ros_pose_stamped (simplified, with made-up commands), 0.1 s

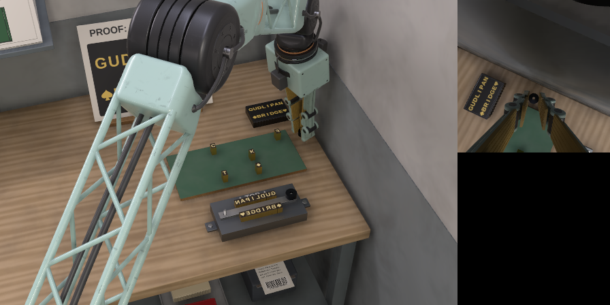R 1031 173 50, 15 -5 -99, -34 -94 0, 23. Base. Camera 30 -366 1077, 57 43 -70, 59 -81 -1
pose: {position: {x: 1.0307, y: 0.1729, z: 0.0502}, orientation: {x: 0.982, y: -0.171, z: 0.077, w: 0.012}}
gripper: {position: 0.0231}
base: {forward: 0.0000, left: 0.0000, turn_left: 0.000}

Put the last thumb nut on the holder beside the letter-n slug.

pose: {position: {x: 1.0055, y: 0.1727, z: 0.0796}, orientation: {x: 0.996, y: -0.067, z: 0.064, w: 0.014}}
gripper: {position: 0.0000}
base: {forward: 0.0000, left: 0.0001, turn_left: 0.000}
